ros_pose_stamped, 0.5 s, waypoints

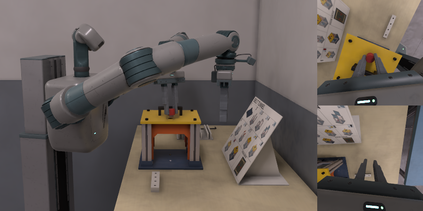R 647 -169 278, 0 1 -100, 2 -100 -1, 24. L 415 79 236, 9 -9 -99, -74 -67 0, 30. Base. Camera 720 -1487 580, -22 96 -20, 97 22 0
right_pose: {position: {x: 0.6467, y: -0.1688, z: 0.2778}, orientation: {x: -1.000, y: -0.009, z: 0.001, w: 0.003}}
right_gripper: {position: 0.0244}
left_pose: {position: {x: 0.4149, y: 0.0788, z: 0.2357}, orientation: {x: 0.913, y: -0.404, z: 0.058, w: 0.025}}
left_gripper: {position: 0.0304}
base: {forward: 0.0000, left: 0.0000, turn_left: 0.000}

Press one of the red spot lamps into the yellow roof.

right_pose: {position: {x: 0.6468, y: -0.1690, z: 0.2777}, orientation: {x: -1.000, y: -0.009, z: 0.001, w: 0.003}}
left_pose: {position: {x: 0.4103, y: 0.0833, z: 0.2273}, orientation: {x: 0.913, y: -0.404, z: 0.053, w: 0.025}}
left_gripper: {position: 0.0000}
